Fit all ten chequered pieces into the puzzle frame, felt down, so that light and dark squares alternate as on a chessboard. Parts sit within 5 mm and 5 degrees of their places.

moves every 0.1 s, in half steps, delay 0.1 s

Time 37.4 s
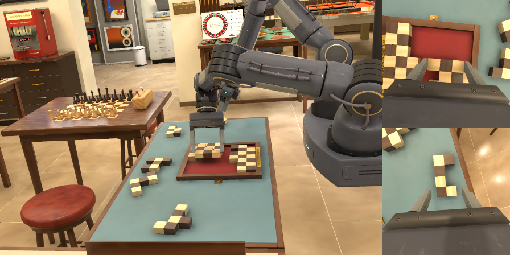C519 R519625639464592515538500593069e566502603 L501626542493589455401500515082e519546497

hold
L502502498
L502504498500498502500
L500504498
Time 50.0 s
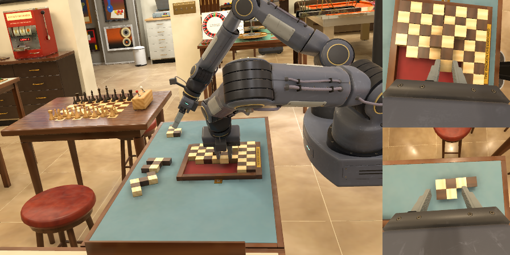C519 R471628621447585505509500600069e547517595 L514629536507586550599501485026e523546436

R502526500 L502512500
R502520498 L502508500
R502512498500500502482 L502504500500500500510
R502504500 L502502498500500500507
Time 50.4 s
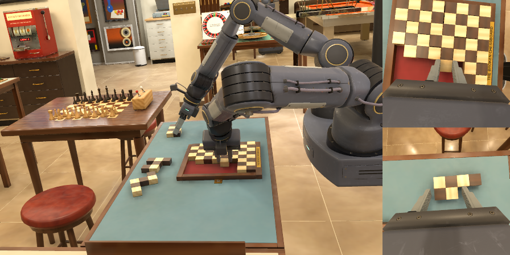C519 R471633621447584505509500600069e546520599 L514631536507586550599501485026e523547437

hold
L502500500
R502498498
hold
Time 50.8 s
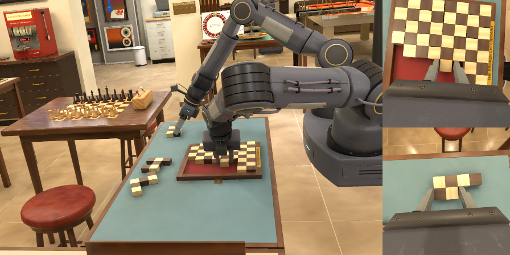C519 R471633621446584505509500600055e546520600 L514632536507586550599501485033e523547437

R502494498500500500490 L502494500
R502472496500500500490 L500474498
R504448490500500500490 L494452496500498500508
R511444466 L473448487500496500500
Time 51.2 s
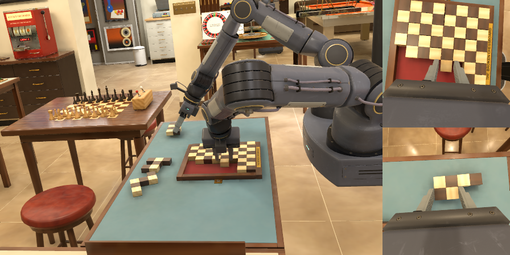C519 R471628620446584505509500600054e547517596 L513627536507586550599501486033e524545436

R515454435 L445460478500492500500
R522472401500502500500 L413476468502486500500
R527484373 L390488458502482500500
R528496363500502500500 L382498455502480500500
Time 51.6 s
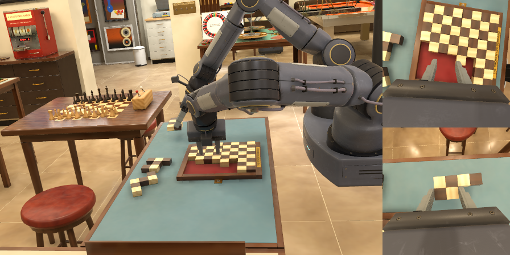C519 R475621600446584506510500599054e551508585 L496621529502586551600501495041e526546431

R528500365500502500500 L382500457502480500500
R530502363 L378500455502480500500
R531500367500502498500 L384502457502482500500
R531500367e516498363 L384502459502482502500
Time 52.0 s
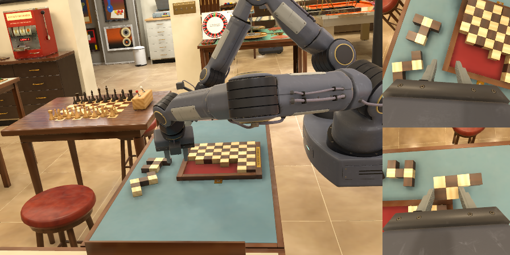C519 R482621568447585507512500599054e553504567 L467621519495585553599499510041e524553432

R529500371500502500500e529508341 L390502458500482502500
R529502381e550528310 L407502466500484502500
R527500379500502500500 L421506473500486502500
R525502385500502500500 L441510478500490502500
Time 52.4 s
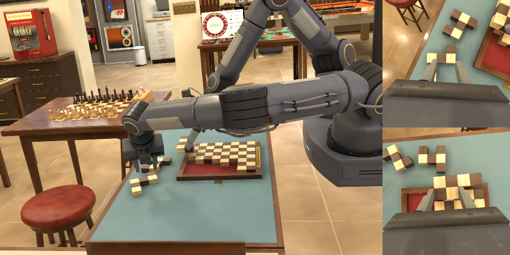C519 R487622542448585508514500599054e564510528 L448623512489584552598500521041e520559439

R522506399500502502500 L463514487500494502500
R517514423 L480512497500496502500
R512520453
R507518478
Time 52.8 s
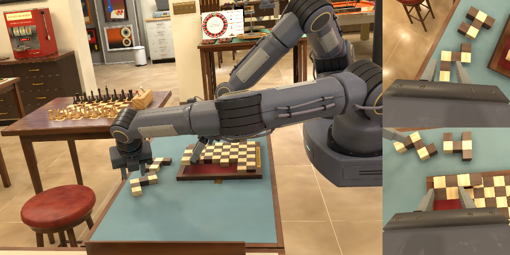C519 R490625529447584508514500599054e576521508 L444625510488584553597500523041e519562442

R504508492
hold
hold
hold
hold
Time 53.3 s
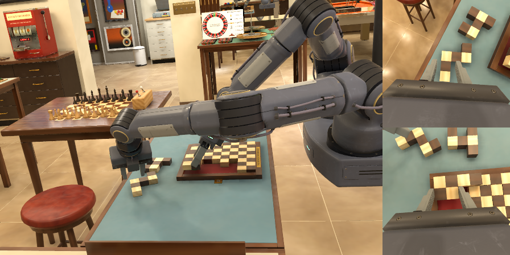C519 R490626527447584508514500599054e576522508 L444625510487584552597500523041e519562442

hold
L502496502
hold
hold
L502498502
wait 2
R500500502 L502498502
R500504502502500502500
R500506502
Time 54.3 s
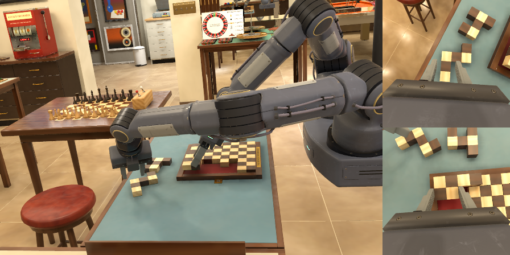C519 R490626527447584508514499599054e576522507 L444625511487584552597500523041e519562442

R502508502
R504510504
R504514504
R504516500
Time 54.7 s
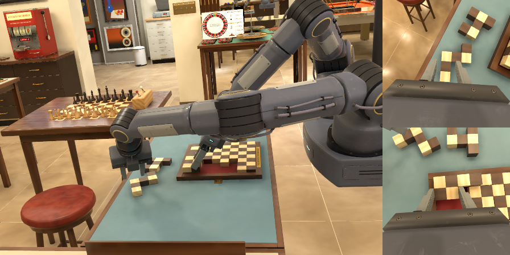C519 R490629528447584509514499599054e574523508 L444625511487584552597500523041e519562442

R500512498500502500500
R502508500
R502504500
hold
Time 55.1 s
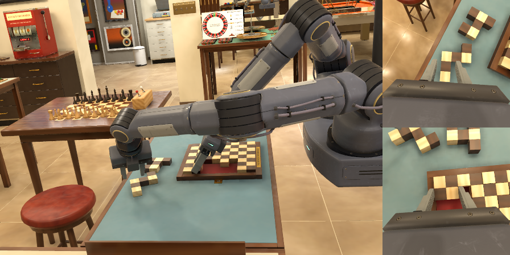C519 R490631527447584509515499599054e573525507 L444625511487584552597500523041e519562442

hold
L502512502
R502500502 L502528504500500498500
L504532504
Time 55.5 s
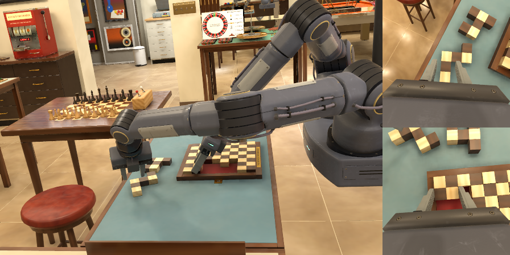C519 R490631527447584509515499599054e573525508 L444629511488584552597499523041e519564442

L504526504
L502520500
R502500502500500500510 L502514500500500500482
R502500502500500500507
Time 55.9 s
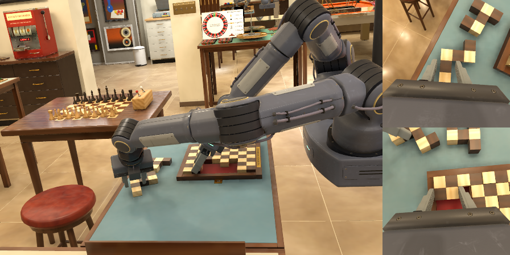C519 R490631527447584509515499599054e573524508 L444633511488584553597499523041e518567443

hold
hold
hold
hold
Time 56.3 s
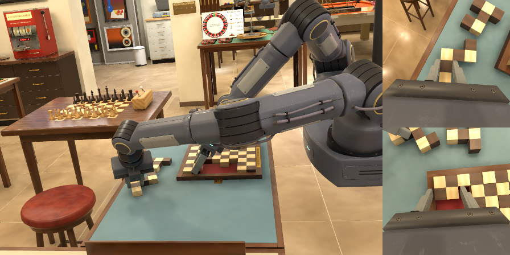C519 R490632527447584509515499599061e573525508 L444633511488584553597499523027e518567443

R502494502 L502492502500500502490
R502472504 L504470502500498502490
R502448510500500500540 L510448504500494500490
R507440530500500500540 L532442509498482500500
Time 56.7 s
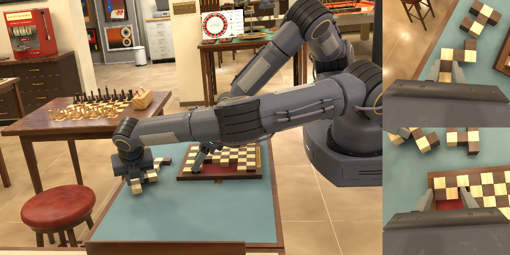C519 R490626528447584509515499599061e576523507 L445628511487584552597500525026e519563441

R510446554500500500540e500450538 L557454514498468500500
R511458572500500500540e481438563 L575472519500458500500
R511470580500500500540e467434583 L585486521502452500500e532386489
R513476580500500500533e464434598 L589494520502450500500
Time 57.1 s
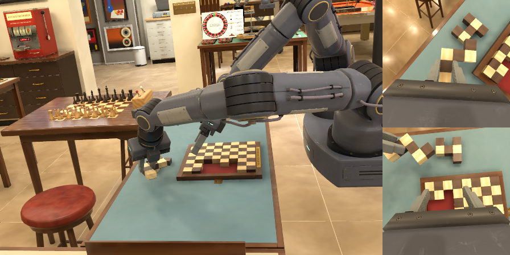C519 R492617541447584509515499599091e574510519 L458621514472584546586501551026e525544434

R513482568e470448591 L577498517502458498500
R510486554e475460583 L563498513502466498500
R508490546e478466589 L552500510500470498500
R508490546e482472595 L552498510500472498500
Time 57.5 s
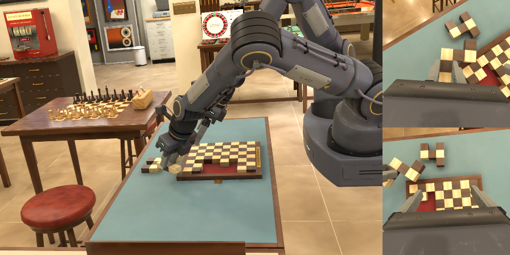C519 R494614553447584509515499599110e568500539 L472621517461584537569500572026e530521446

R508488548498500502500e486476591 L555500512500470498500e516450557
R510486552e492478586 L563500511500466498500e507482524
R510486554e497482578 L565500511500464500500e494508496
R510486558e501486570 L567498511500462500500e488516496
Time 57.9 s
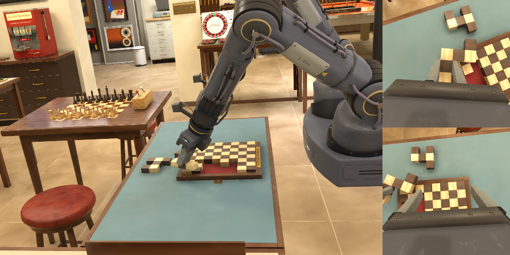C519 R495611565446584508515500599110e567494558 L486621519453585525548500588026e532515452

R511484566e507488566 L567500511502460500500
R514478588e517486575 L575508515502456500500
R516476601e523486579 L577516513500458500500
R516478593 L554520510500470500500
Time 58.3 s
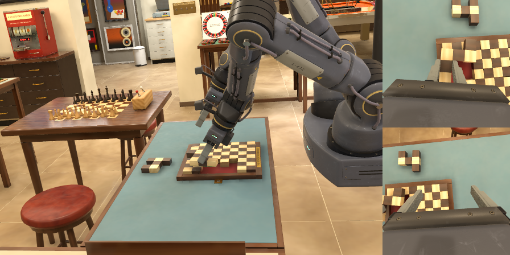C519 R498607581446584508515500599110e570491574 L499623521448584513523500597026e528519458

R513482576 L532520505500482500500
R508488546 L514512499500492500500
R505492524
hold
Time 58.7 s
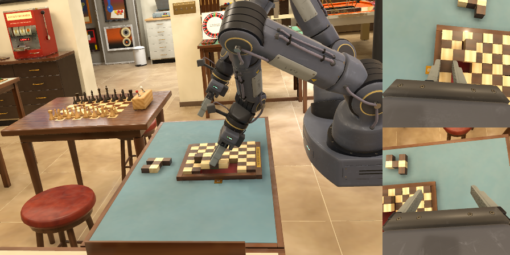C519 R499605593446584508515500599110e574490581 L503626522447584508515500599026e526522462

R502498502
hold
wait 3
R502500498 L502500500
L502500498
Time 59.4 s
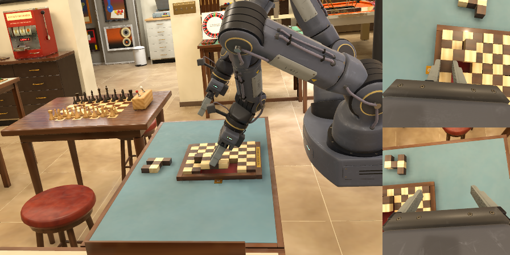C519 R499605593446584508515500599110e574490581 L503626522447584508515500599026e526522462

hold
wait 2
L502500500
L500502500500498502500
L500506500
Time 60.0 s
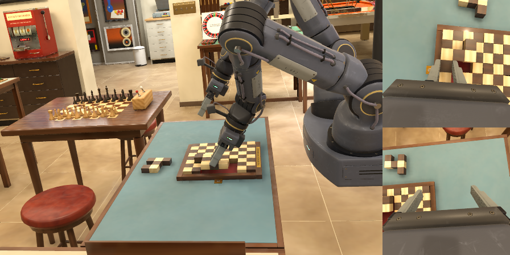C519 R499605593446584508515500599110e573490581 L503626522447584508515500599026e525522462

L502508500
L502512500
L500514500
L498514500
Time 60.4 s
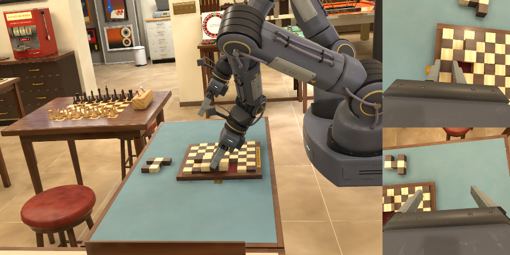C519 R499605593446584508515500599110e573490581 L503629522446584508514500599026e524524463

L500512498
L502508498
L502504500
L502502500
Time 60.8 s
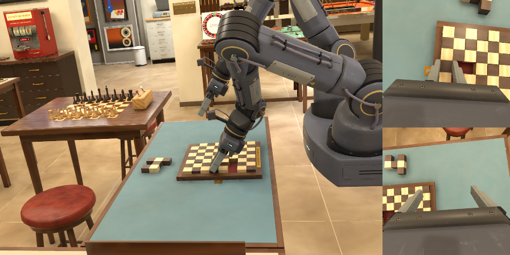C519 R499605593446584508515500599110e573490581 L503631522446584508514500599026e523526463

hold
hold
L502500500500500500510
L502500500500500500507
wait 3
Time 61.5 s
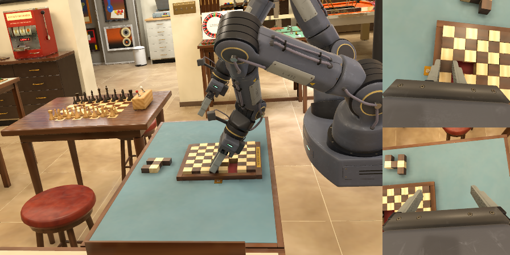C519 R499605593446584508515500599110e573490581 L503631522447584508514500599034e523526463

hold
L500484500
L498460500
L482448509500502500540
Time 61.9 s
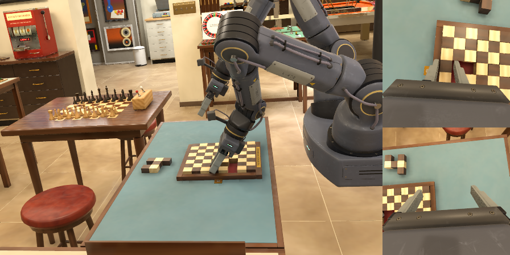C519 R499605593446584508515500599110e573490581 L503628522446584508514500599033e525523463

L457452524500502500540
L424468539500504500540
R500498500 L394484554500504500540
L374494563500504500540
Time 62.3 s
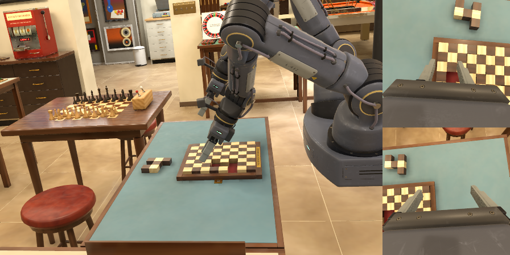C519 R499605593446584508515500599110e573490580 L491621528447584509516500599063e526521465

L369498567500504502527e468556541
L378502563500506502500
L398508552
L427510537
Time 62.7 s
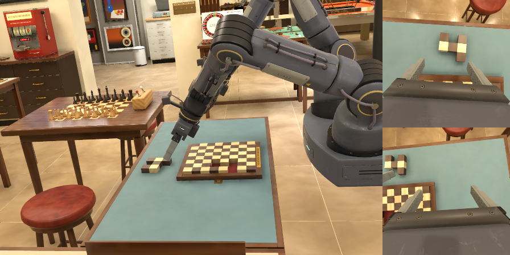C519 R499605593446584508515500599110e573490580 L465622541447584510519500598097e520533474

L457514522502502502500
L480512511
hold
L500500500
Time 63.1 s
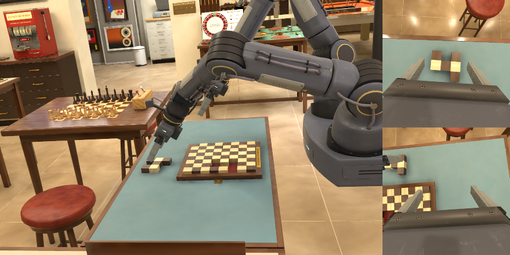C519 R499605593446584508515500599110e574490580 L456624546447584511520500598097e518538477

hold
hold
L502514500
L500526500
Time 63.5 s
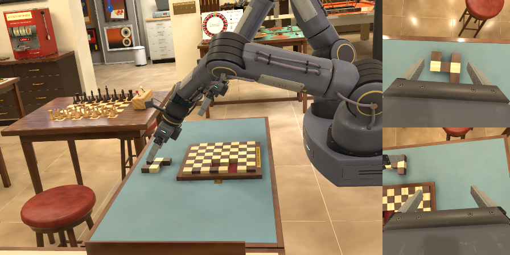C519 R499605593446584508515500599110e574490580 L456625546447584511520500598097e518538478

L502532500
L502528498
L502520498
L502512498500500500483
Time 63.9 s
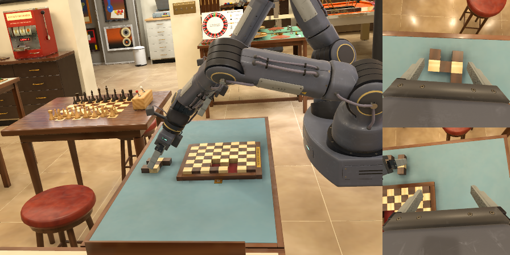C519 R499605593446584508515500599110e574490580 L456631546447584511520500598097e517542479

hold
hold
hold
hold
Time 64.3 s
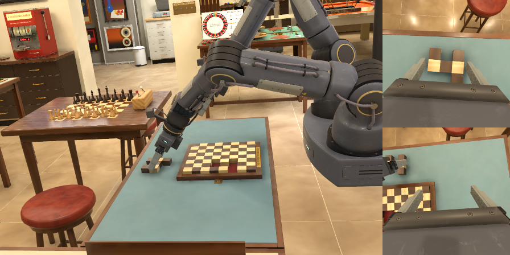C519 R499605593446584508515500599110e574490580 L456632546447584511520500598083e517542479

hold
L502494500500500500490
L502472500500502500490
L508448498500506500490
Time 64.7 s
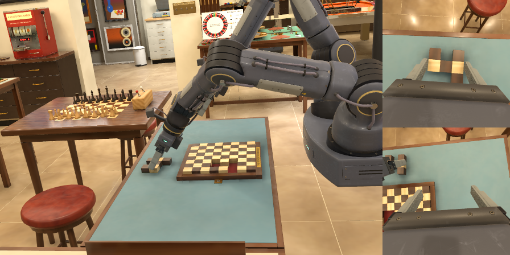C519 R499605593446584508515500599110e574490580 L456630546447584512521500598082e517541479

L526442493500518500500
L545456486500534500500
L571472479500554500500
L589484474500570500500
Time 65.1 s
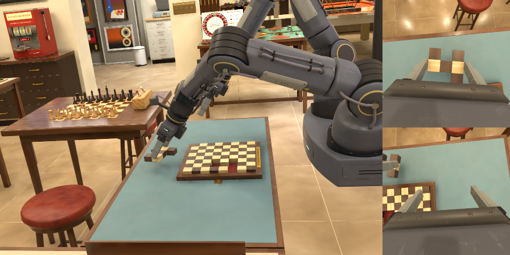C519 R499605593446584508515500599110e574490580 L465621544451584524544500590082e520532467

L599494474500576500500
L601498474500576500500
L603502472500576500500e516520407
L603502470500576500500e516538401
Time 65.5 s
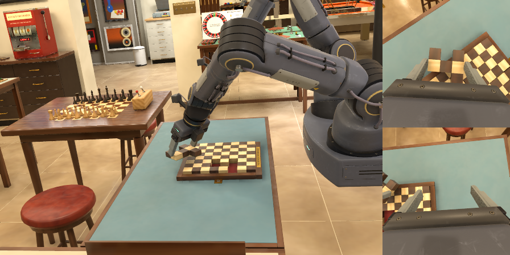C519 R499605593446584508515500599110e573490580 L485620538470584545584501554082e524530448

L605502470500576498500e514558403
L603502470500576498500
L591506472502568498500
L577514477502556500500
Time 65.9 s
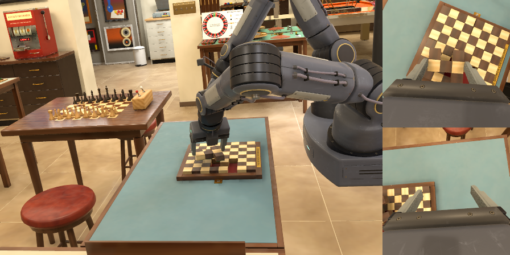C519 R499605593446584508515500599110e573490581 L507621531500584554600500499082e528542430

L551520486500538500500
L530522493500522500500
L512514498
L506506498500502498500
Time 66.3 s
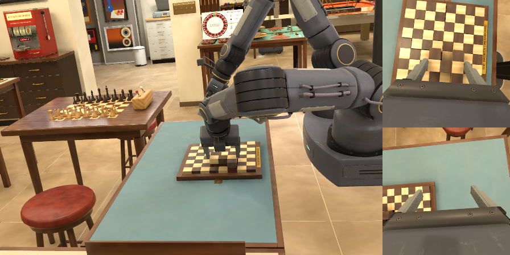C519 R499605593446584508515500599110e573490581 L513625529508584554599500485082e528548427

hold
hold
L500500500
L500502500
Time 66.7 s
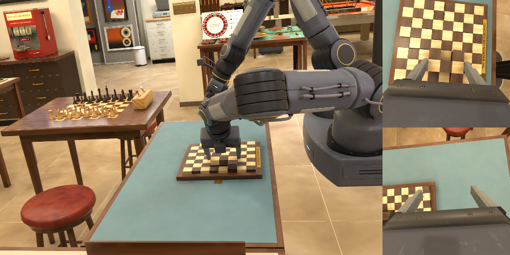C519 R499605593446584508515500599110e573490581 L513625529508584554599500485082e528549427

L500502500
L502504500
L502504500
L502504500
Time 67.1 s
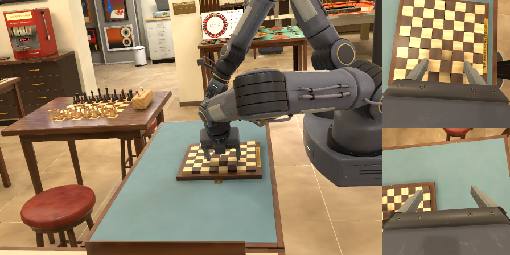C519 R499605593446584508515500599110e573490581 L513627529508584554599500485082e528549427

hold
hold
hold
L502506502
L502512502
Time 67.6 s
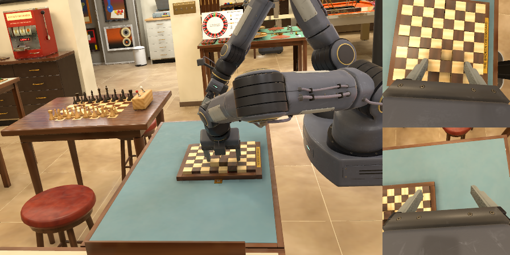C519 R499605593446584508515500599110e573490581 L513628529508584554599500485082e527550427

L502510502
L502504500
L502502498
L502504500500500500510
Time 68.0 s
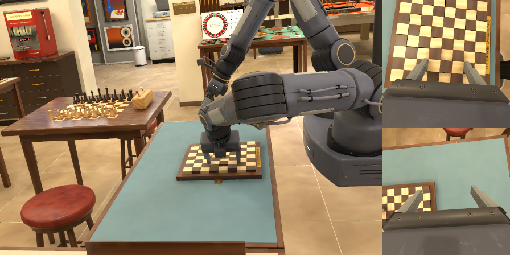C519 R499605593446584508515500599110e573490581 L513629529508584554599500485082e527551427

L502502500500500500507
hold
hold
L502494500
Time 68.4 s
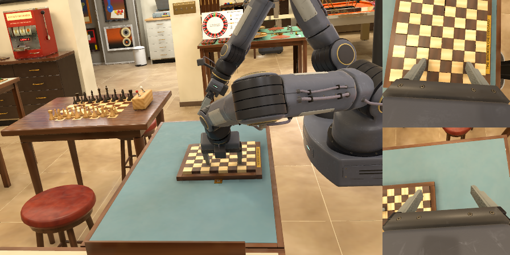C519 R499605593446584508515500599110e573490581 L513630529508584554599500485089e527551427

L502472498
L500448494500500500521
L497436476
L496434454
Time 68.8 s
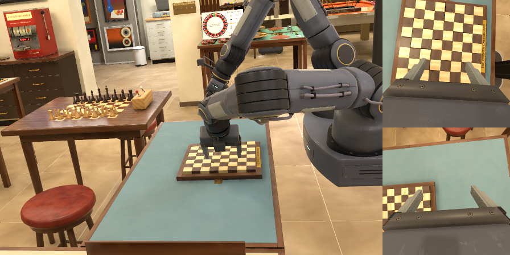C519 R499605593446584508515500599110e573490581 L512621527508584554599500485093e530546425

L493436428
L491440416
L489450418
L491462434
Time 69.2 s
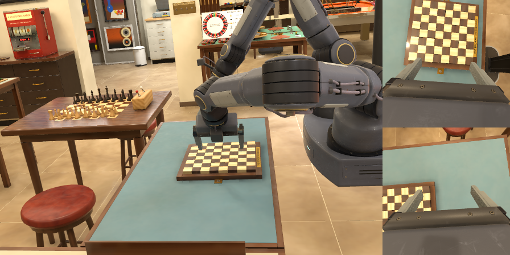C519 R499605593446584508515500599110e573490581 L510608511508584554599500485110e542541412

L496476456500500500500
L499486476
L500494490
hold
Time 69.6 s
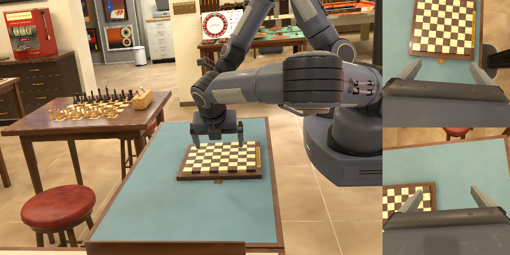C519 R499605593446584508515500599110e573490581 L509605504508584554599500485110e547540409

hold
hold
hold
hold
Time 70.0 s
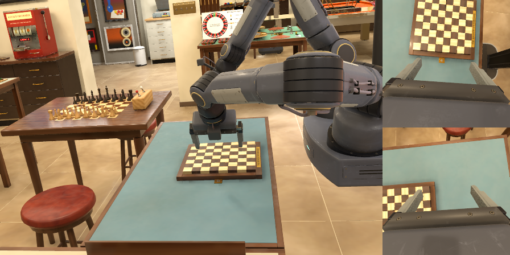C519 R499605593446584508515500599110e573490581 L509605504508584554599500485110e547540409

hold
hold
hold
hold
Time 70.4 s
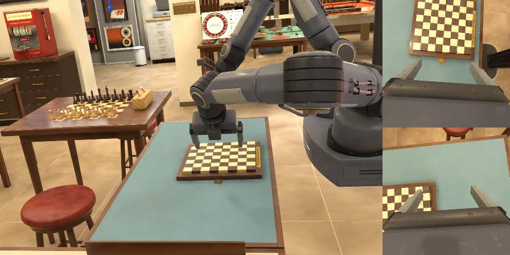C519 R499605593446584508515500599110e573490581 L509605504508584554599500485110e547540409

done
